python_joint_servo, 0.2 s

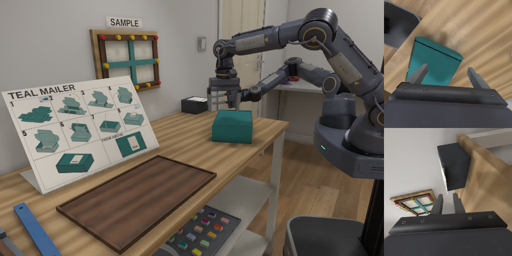R joints 60 62 58 106 -14 -36 -146, 650 -299 80, 98 9 -15, -16 7 -99, 24. L joints -10 47 14 63 -30 80 -44, 577 94 133, 0 0 -100, 95 30 0, 100. Torso joints 447. Base. Camera 530 1067 380, 17 -93 -32, -99 -17 -2
right.servo_j([1.053, 1.078, 1.017, 1.850, -0.253, -0.630, -2.550])
right.gripper.move(0.024)
left.servo_j([-0.177, 0.820, 0.251, 1.095, -0.520, 1.402, -0.774])
left.gripper.move(0.100)
torso.move(0.447)
base.move(0.000, 0.000, 0.000)

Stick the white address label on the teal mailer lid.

right.servo_j([1.036, 1.089, 1.012, 1.808, -0.258, -0.605, -2.544])
left.servo_j([-0.178, 0.821, 0.251, 1.093, -0.520, 1.405, -0.774])
left.gripper.move(0.060)
